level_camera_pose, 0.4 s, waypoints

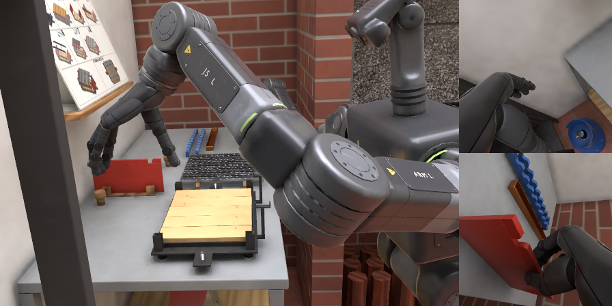R 75 446 1729, 15 79 60, -97 0 24, 5, tips 15 34 125, 24 54 126, 6 54 125, -10 40 65, -21 39 59. L -158 228 667, 5 100 4, 99 -4 -10, 96, tips 15 12 123, 21 -106 124, 4 -106 125, -13 -107 122, -28 -104 102. Base. Camera 1364, -1 31 95, 100 5 0
R519612682515579560403500524005t500500500i500500500m500500500r500500500l500500500 L461557417505600504599496490096t500500500i500500500m500500500r500500500l500500500 B500500500

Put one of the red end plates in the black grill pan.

R517602675510579561401500516000t502519493i497489495m500492496r500500496l501501495
